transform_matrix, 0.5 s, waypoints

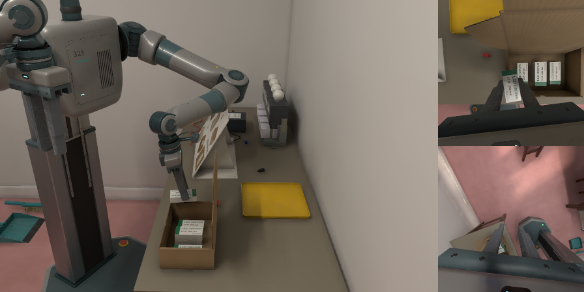R 465 -423 478, 0 0 -100, -100 0 0, 40. L 461 22 123, 16 13 -98, 61 -80 -1, 41. Base. Camera 1137 -848 817, -48 77 -43, 85 53 0
right matrix: 0.002 -1.000 0.002 0.465 -1.000 -0.002 -0.002 -0.423 0.002 -0.002 -1.000 0.478; gripper: 0.040
left matrix: 0.779 0.606 0.164 0.461 0.591 -0.796 0.134 0.022 0.211 -0.007 -0.977 0.123; gripper: 0.041
base: 0.000 0.000 0.000

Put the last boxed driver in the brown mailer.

right matrix: 0.002 -1.000 0.002 0.465 -1.000 -0.002 -0.002 -0.422 0.002 -0.002 -1.000 0.478
left matrix: 0.846 0.502 0.178 0.479 0.492 -0.865 0.102 -0.017 0.205 0.001 -0.979 0.123; gripper: 0.031
